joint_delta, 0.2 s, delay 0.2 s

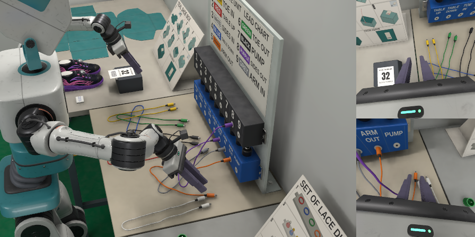R joints 104 45 -128 117 -137 70 -68, 538 -279 902, 59 -26 -77, -41 -91 0, 26. L joints 57 83 -47 126 73 -78 42, 464 361 1021, 50 -1 -86, -2 -100 0, 27. Torso joints 381. Base. Camera 144 -1413 2047, 22 78 -58, 96 -28 -2

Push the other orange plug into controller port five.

R441517518431457428433494 L499502499500500503500500 B500500500
